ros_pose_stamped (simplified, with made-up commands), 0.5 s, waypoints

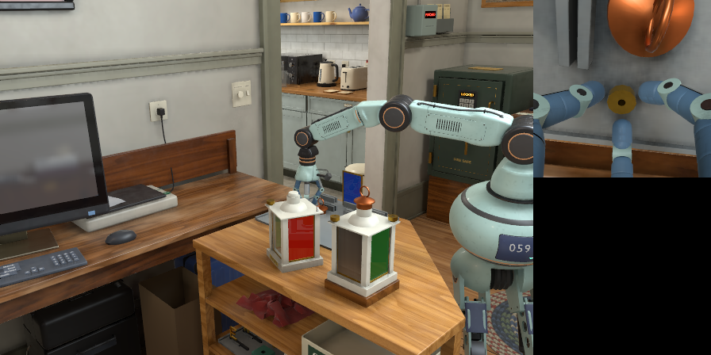R -334 -630 30, 0 1 -100, 43 -90 -1, 33, tips 0 -25 147, 21 12 146, -21 12 146. Base. Camera 1470 -620 693, -95 -9 -30, -8 100 -3
pose: {position: {x: -0.3340, y: -0.6297, z: 0.0295}, orientation: {x: -0.975, y: -0.222, z: 0.000, w: 0.004}}
gripper: {position: 0.0332}
thumb: {thumb_x: 0.0000, thumb_y: -0.0250, thumb_z: 0.1465}
index: {index_x: 0.0210, index_y: 0.0120, index_z: 0.1463}
middle: {middle_x: -0.0214, middle_y: 0.0123, middle_z: 0.1461}
base: {forward: 0.0000, left: 0.0000, turn_left: 0.000}

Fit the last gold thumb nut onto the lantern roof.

pose: {position: {x: -0.3341, y: -0.6308, z: 0.0235}, orientation: {x: -0.975, y: -0.222, z: 0.001, w: 0.001}}
gripper: {position: 0.0253}
thumb: {thumb_x: 0.0000, thumb_y: -0.0200, thumb_z: 0.1465}
index: {index_x: 0.0170, index_y: 0.0100, index_z: 0.1463}
middle: {middle_x: -0.0184, middle_y: 0.0103, middle_z: 0.1461}
base: {forward: -0.0001, left: 0.0001, turn_left: 0.000}
